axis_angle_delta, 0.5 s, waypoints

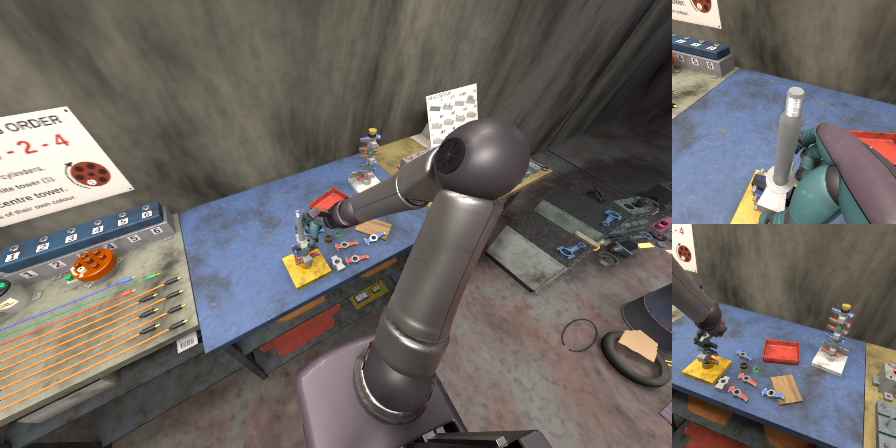R 502 68 1028, -9 49 -87, 98 18 0, 45, tips 15 6 124, 15 89 126, 6 44 74, -10 40 66, -21 39 60. Base. Head -19 48. Camera 16 127 1638, 63 -22 -75, -33 -94 0

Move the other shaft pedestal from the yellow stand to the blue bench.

position: 0.0 -0.1 -0.9; rotation: -0.29 -0.40 -0.87 0.1; gripper: 2.4; thumb: 0.1 2.2 -0.2; index: 0.1 -2.1 -0.2; middle: 0.0 0.0 -0.3; ring: 0.0 0.0 -0.2; little: 0.0 0.0 -0.2
head: 0.1 0.0
